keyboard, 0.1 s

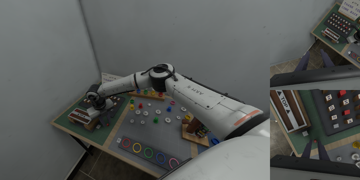R -181 533 309, 1 100 0, 78 0 63, 26. L -442 234 105, -16 93 34, 91 0 42, 49. Base. Head -25 40. Camera 1369, 0 64 77, 100 0 0

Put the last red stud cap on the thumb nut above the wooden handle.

R> f6
